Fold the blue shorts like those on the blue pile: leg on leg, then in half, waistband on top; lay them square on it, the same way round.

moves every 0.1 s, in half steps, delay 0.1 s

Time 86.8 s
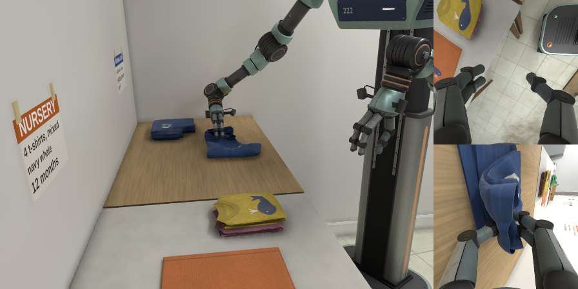C519 R497616601507556418504417444002t500492642i512511646m488511646e556535641 L588582461471596497580526554071t500545646i512457646m488456647e669555500

Rt500490502i500506501m500506501
Ri500503500m500504500
Rt500498500m500502500
Rt500502500
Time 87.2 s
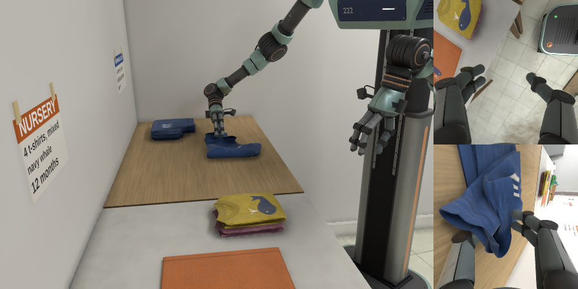C519 R497616601507556418504417444022t500478646i512518647m488518647e556535641 L588582461471596497580526554071t500545646i512457646m488456647e669555501

Rt500501499i500503500m500503500
hold
hold
Rm500501500
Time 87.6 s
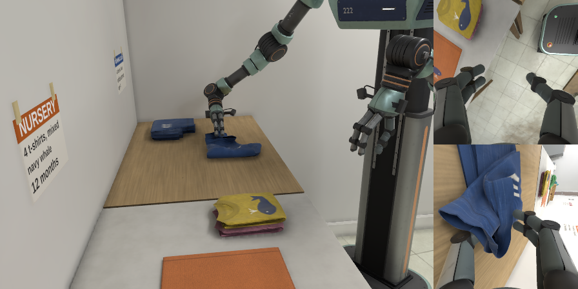C519 R497616601507556418504417444025t500478645i512520647m488521647e556535641 L588582461471596497580526554071t500545646i512457646m488456647e669555501

Rt500497500i500503500m500503500
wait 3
Rt500497500i500503500m500503500
hold
Rt500498500
hold
Rt500498500i500503500m500503500
R503498500503500500500
